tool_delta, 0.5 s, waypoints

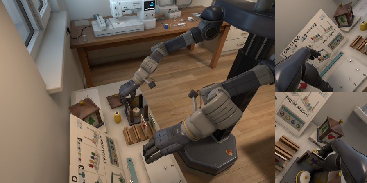R -67 611 587, -6 100 -4, -93 -7 -35, 0, tips 15 40 125, 24 54 125, 6 53 125, -10 43 56, -22 41 51. L 76 497 263, 0 100 0, 100 0 4, 96, tips 15 12 123, 21 -106 124, 4 -106 125, -12 -107 122, -28 -104 102. Camera 728, -2 67 75, 100 2 0

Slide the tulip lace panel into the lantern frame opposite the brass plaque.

R500498517500500500501t501512496i499495498m500494497r500500500l500500500 L500500500500500500500
